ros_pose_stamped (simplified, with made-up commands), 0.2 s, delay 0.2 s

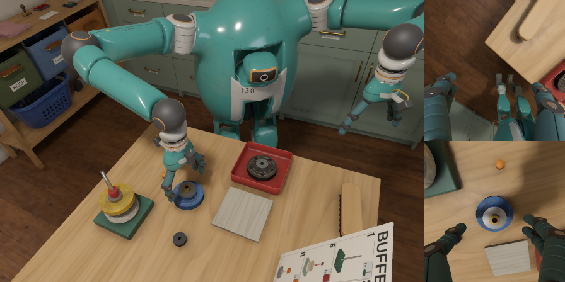R 438 -313 74, 1 0 -100, -67 75 0, 99, tips 0 -58 145, 12 58 147, -12 57 146. L 445 198 151, 1 0 -100, 0 -100 0, 126, tips 0 75 145, 12 -74 147, -12 -74 147. Base. Camera 919 -295 690, -70 10 -71, 21 97 -8
right_pose: {position: {x: 0.4385, y: -0.3133, z: 0.0742}, orientation: {x: -0.357, y: 0.934, z: 0.000, w: 0.004}}
right_gripper: {position: 0.0985}
right_thumb: {thumb_x: 0.0000, thumb_y: -0.0583, thumb_z: 0.1454}
right_index: {index_x: 0.0115, index_y: 0.0575, index_z: 0.1465}
right_middle: {middle_x: -0.0115, middle_y: 0.0571, middle_z: 0.1463}
left_pose: {position: {x: 0.4447, y: 0.1985, z: 0.1506}, orientation: {x: -1.000, y: 0.000, z: -0.003, w: 0.000}}
left_gripper: {position: 0.1261}
left_thumb: {thumb_x: 0.0000, thumb_y: 0.0751, thumb_z: 0.1454}
left_index: {index_x: 0.0115, index_y: -0.0741, index_z: 0.1465}
left_middle: {middle_x: -0.0115, middle_y: -0.0741, middle_z: 0.1465}
base: {forward: 0.0000, left: 0.0000, turn_left: 0.000}

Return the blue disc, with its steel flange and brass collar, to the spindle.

right_pose: {position: {x: 0.4378, y: -0.3145, z: 0.0280}, orientation: {x: -0.357, y: 0.934, z: 0.002, w: 0.000}}
right_gripper: {position: 0.0991}
right_thumb: {thumb_x: 0.0000, thumb_y: -0.0585, thumb_z: 0.1454}
right_index: {index_x: 0.0115, index_y: 0.0579, index_z: 0.1464}
right_middle: {middle_x: -0.0115, middle_y: 0.0580, middle_z: 0.1462}
left_pose: {position: {x: 0.4447, y: 0.1984, z: 0.1504}, orientation: {x: -1.000, y: 0.000, z: -0.002, w: 0.000}}
base: {forward: 0.0000, left: -0.0001, turn_left: 0.000}
